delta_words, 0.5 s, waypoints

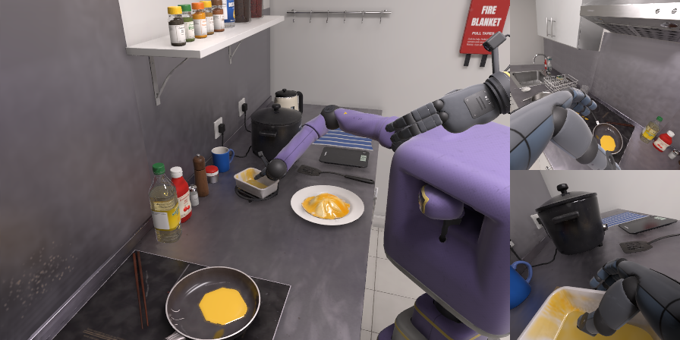R 13 739 1330, -63 63 45, 67 17 72, 45, tips 16 10 106, 26 70 107, 7 70 107. L 266 231 592, -48 62 63, 78 -4 63, 83, tips 17 11 104, 26 -92 107, 7 -92 107. Camera 784, -1 47 88, 100 2 0

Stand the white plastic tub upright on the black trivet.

R left 10 up 88 away 24 tipaway 0 open 1t500500500i500500500m500500500 L right 0
